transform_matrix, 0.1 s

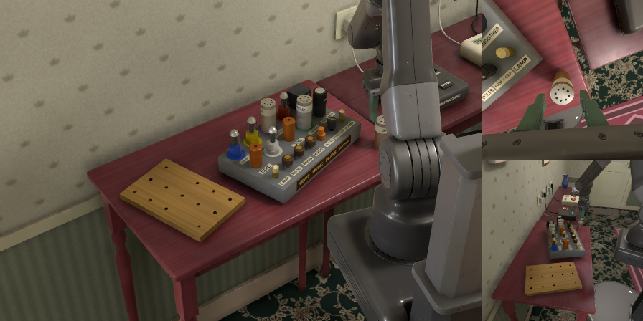R 449 -129 899, 0 0 -100, 0 -100 0, 49. Camera -954 607 2025, 75 -20 -63, -28 -96 -3
matrix: 1.000 0.002 0.002 0.449 0.002 -1.000 0.003 -0.129 0.002 -0.003 -1.000 0.899; gripper: 0.049

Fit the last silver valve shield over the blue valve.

matrix: 1.000 -0.005 0.001 0.449 -0.005 -1.000 0.004 -0.128 0.001 -0.004 -1.000 0.895
